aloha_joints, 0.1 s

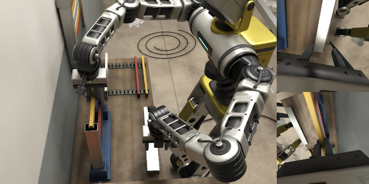R joints 102 -1 -99 55 -77 95 -23, 516 13 1035, -2 -9 -100, 98 -20 0, 12. L joints 94 50 -120 126 79 -61 154, 320 161 857, -3 -12 -99, -97 23 0, 61. Torso joints 424. Base. Camera 548 744 1790, -18 -67 -72, -97 26 0
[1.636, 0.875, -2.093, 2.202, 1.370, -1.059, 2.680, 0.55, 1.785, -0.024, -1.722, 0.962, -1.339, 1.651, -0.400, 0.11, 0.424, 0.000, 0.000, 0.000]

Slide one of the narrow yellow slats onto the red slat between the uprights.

[1.636, 0.874, -2.093, 2.202, 1.370, -1.059, 2.680, 0.55, 1.735, -0.017, -1.746, 0.986, -1.368, 1.600, -0.385, 0.00, 0.424, 0.000, 0.000, 0.000]
